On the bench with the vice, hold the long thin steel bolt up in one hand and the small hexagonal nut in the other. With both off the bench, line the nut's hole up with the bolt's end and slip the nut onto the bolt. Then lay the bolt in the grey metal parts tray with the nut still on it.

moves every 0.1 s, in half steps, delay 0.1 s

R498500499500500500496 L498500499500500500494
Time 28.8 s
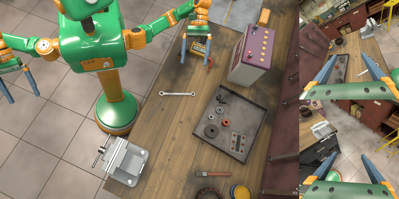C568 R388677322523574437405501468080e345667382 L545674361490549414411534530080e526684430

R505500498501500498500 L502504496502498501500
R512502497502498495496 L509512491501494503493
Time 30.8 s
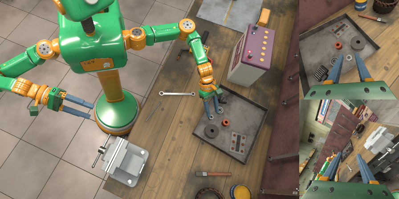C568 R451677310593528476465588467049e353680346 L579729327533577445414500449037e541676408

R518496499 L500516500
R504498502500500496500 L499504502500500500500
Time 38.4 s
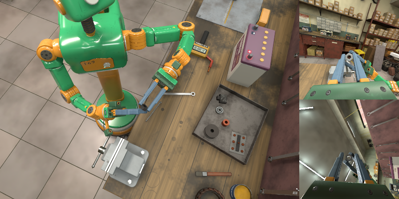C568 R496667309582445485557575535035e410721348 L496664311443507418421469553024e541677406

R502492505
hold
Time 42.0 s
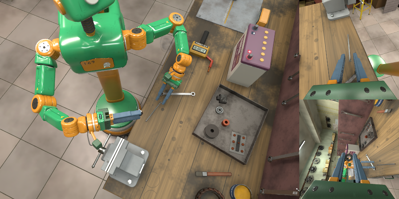C568 R493676309595516525487598488024e399688322 L516733344462576447419500559026e530685425

R497502503495496506500 L497512501501500498500
hold
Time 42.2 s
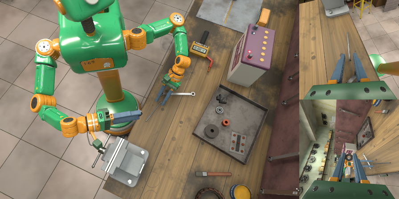C568 R493677308594521526483597484024e400686321 L515736343462576448419500559026e531685425

hold
hold
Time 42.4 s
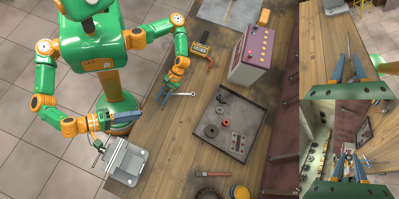C568 R493677309594523527481597483024e400685321 L515736343462576448419500559026e531685425

L496504498500500500495
L494508495500498500500
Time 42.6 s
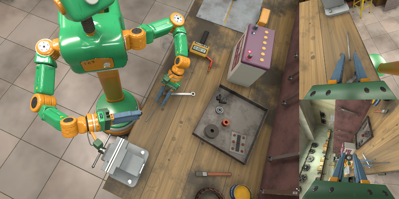C568 R493677309594523527482597483024e400685321 L515736343462577448419500559026e531685425

L494512493
L494514493
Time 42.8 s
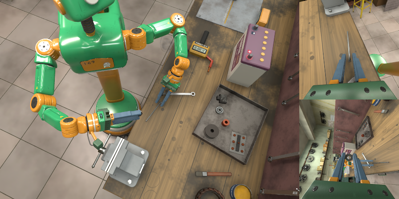C568 R493677309594523527482597483024e400685321 L515738343463577448419500558021e531684424

L495512496
L496506498e502506495
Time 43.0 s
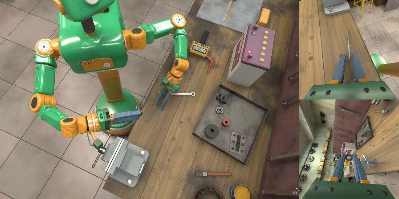C568 R493677308594523527482597483024e400685321 L515739342463577448419500558021e532684423

L497502501
hold
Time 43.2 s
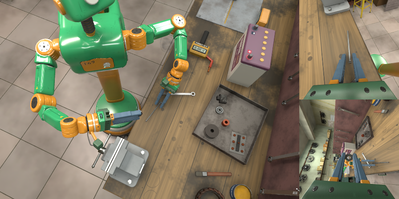C568 R493677309594523527482597483024e400685321 L514740342463577448419500558021e532685423

hold
hold
L497502501500500500480
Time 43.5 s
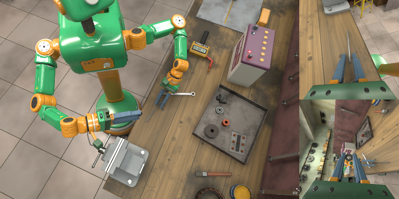C568 R493677309594523527482597483024e400685321 L514740342463576448419500558021e532685423

hold
hold
